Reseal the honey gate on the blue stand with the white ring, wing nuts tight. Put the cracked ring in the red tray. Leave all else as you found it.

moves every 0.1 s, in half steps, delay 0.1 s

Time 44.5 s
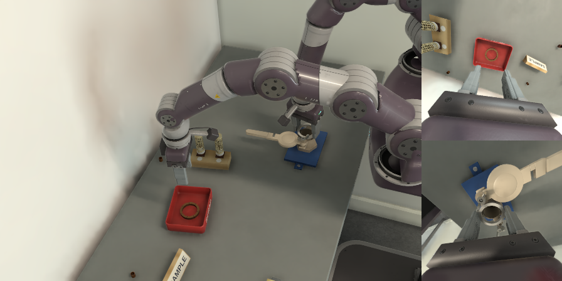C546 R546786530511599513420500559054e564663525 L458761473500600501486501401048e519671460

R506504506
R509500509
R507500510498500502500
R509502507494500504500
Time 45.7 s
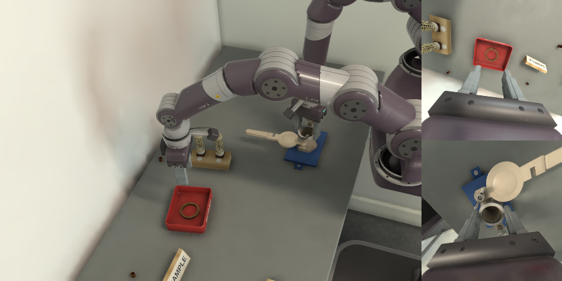C546 R547789530499600500420500560054e562663531 L459761473500600501486501401048e518671460

R502520500
hold
hold
R504508502
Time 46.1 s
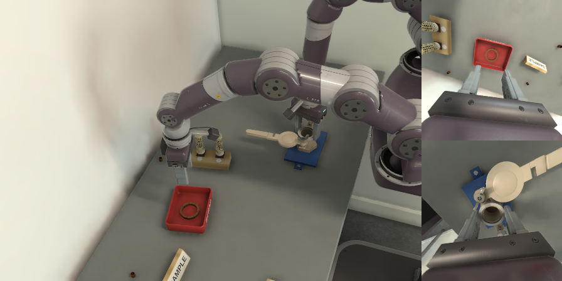C546 R547789530500600500420500560054e562663531 L459761473500600501486501401048e518671460

R504500502500500500514
R504498502
hold
hold
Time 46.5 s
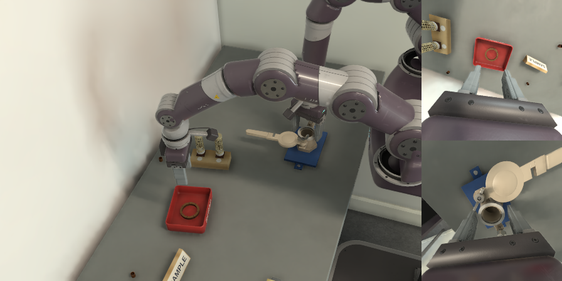C546 R547789530500600500420500559068e562663531 L458761473500600501486501401048e518671460

R504492500 L508498503
R502466500 L522502523498504500500
R504438502 L541508545498506500500
R513414513 L565512568500508500500
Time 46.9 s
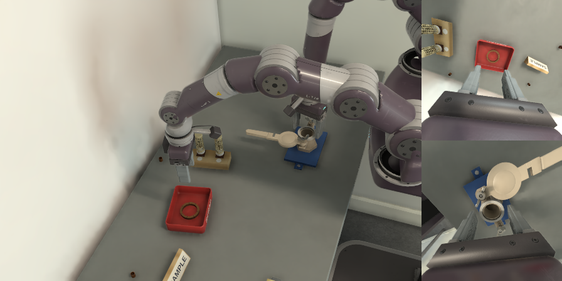C546 R547784530500600500420500560068e564660531 L461762476500600500484500401048e519670461

R526404530500500498526 L580514585500510500500
R546426559 L586516593500510500500
R566458586 L586518593500510500500
R575478599 L586520593500510500500
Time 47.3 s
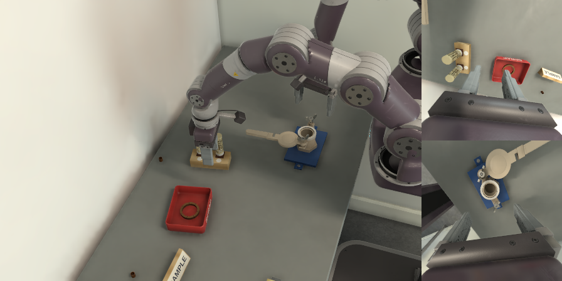C546 R554767540500600500420500560094e577645536 L478766494500600500478500403048e526664471

R579486603 L584520591500510500500
R581490605e528492536 L584518591502512500500e532496558
R583490605 L586518591502512498500
R583490605 L586522589502510498500
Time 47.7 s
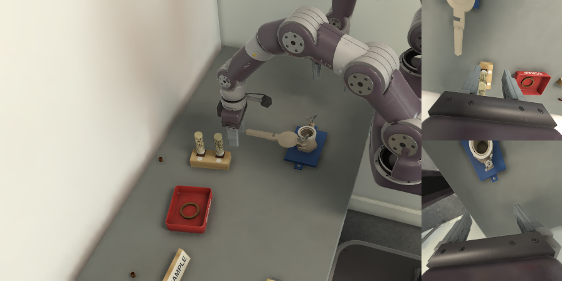C546 R570764562500600499420500559094e588640550 L496770514499600499470499405048e535663484

R583490603 L580528585500510500500
R581488601 L560548564500508500500
R577488597 L539570540502504498500
R563492578 L517574517
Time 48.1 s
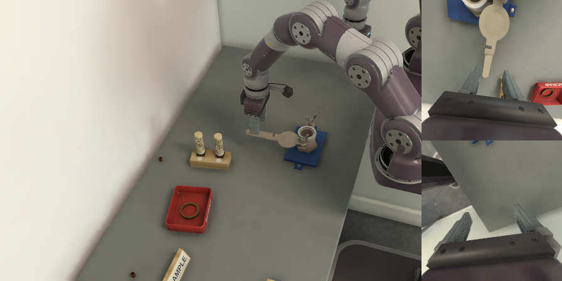C546 R587762584499600498420500560094e600639563 L511779530499600498464498407048e542667496

R546494555 L504562502502502500490
R526494528 L500534498
L500510498502500500477
hold
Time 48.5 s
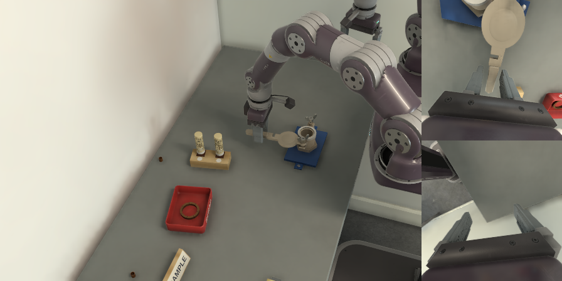C546 R595761594499600499420500560094e607639569 L512790532500600499463499407023e540677500

R502500498
hold
L502498500500502500500
L505492508502508500500
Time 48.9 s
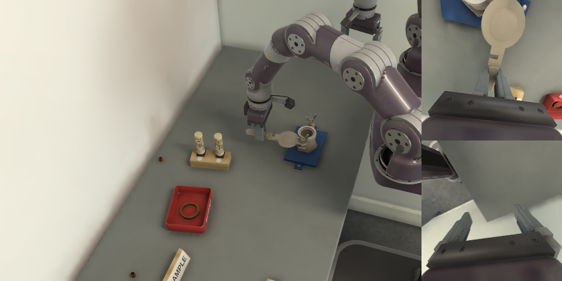C546 R595761595500600499420500560094e607640570 L512790532500600499463500407018e540677500

L509486515504516500500
L513486521504524498500
L518490525502528498500
L520494527502530498500
